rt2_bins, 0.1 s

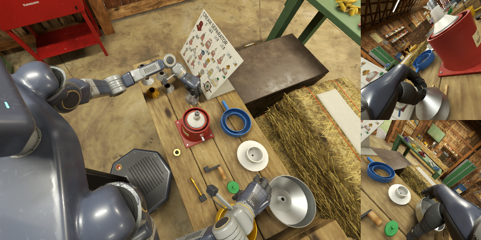R 423 -400 216, 25 0 -97, 97 0 25, 96, tips 15 -12 123, 21 106 124, 4 106 125, -13 107 122, -28 104 102. L 595 89 64, 13 -35 -93, -32 87 -37, 0, tips 15 -39 124, 24 -54 125, 6 -54 125, -10 -41 58, -21 -41 52. Base. Camera 229 -263 864, 23 32 -92, 80 -60 -1

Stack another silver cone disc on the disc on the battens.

0 128 128 128 128 128 128 0 128 128 128 128 128 128 128 128 128 128 128 128 128 128 128 128 128 128 128 128 128 255 129 129 129 128 128 128 128 128 128 128 128 128 128 128 128 128 128 128
